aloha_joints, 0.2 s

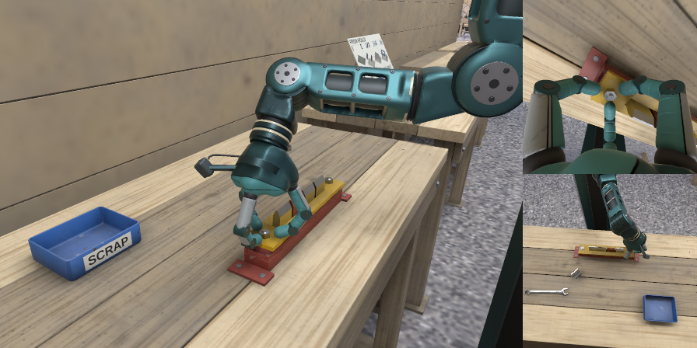R joints 7 -5 97 39 -82 103, 372 31 46, 0 0 -100, -38 -92 0, 30, tips 0 -24 136, 20 12 136, -20 12 136. Torso joints 811. Base. Camera 301 563 389, 13 -91 -40, -99 -15 1
[0.126, -0.091, 1.699, 0.676, -1.429, 1.796, 0.21, 0.000, -0.024, 0.136, 0.020, 0.012, 0.136, -0.020, 0.012, 0.136, 0.811, 0.000, 0.000, 0.000]

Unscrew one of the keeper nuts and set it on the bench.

[0.126, -0.091, 1.699, 0.675, -1.429, 1.796, 0.15, 0.000, -0.019, 0.136, 0.016, 0.010, 0.136, -0.016, 0.010, 0.136, 0.811, 0.000, 0.000, 0.000]
